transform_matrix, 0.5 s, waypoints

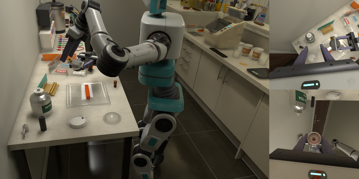R 469 115 1021, 14 98 10, -99 14 1, 58. L 464 249 1132, 49 -7 -87, -14 -99 0, 56. Base. Camera 76 1149 1521, 6 -86 -50, -99 -11 7
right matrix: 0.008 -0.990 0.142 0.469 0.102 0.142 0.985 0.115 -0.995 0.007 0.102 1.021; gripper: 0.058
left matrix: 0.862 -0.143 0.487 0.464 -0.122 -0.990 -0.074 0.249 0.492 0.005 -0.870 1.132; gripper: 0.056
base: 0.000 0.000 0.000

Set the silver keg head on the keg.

right matrix: 0.012 -0.989 0.145 0.467 0.105 0.146 0.984 0.115 -0.994 0.003 0.106 1.023; gripper: 0.048
left matrix: 0.859 -0.143 0.491 0.461 -0.122 -0.990 -0.075 0.249 0.497 0.004 -0.868 1.133
base: 0.000 0.000 -0.001
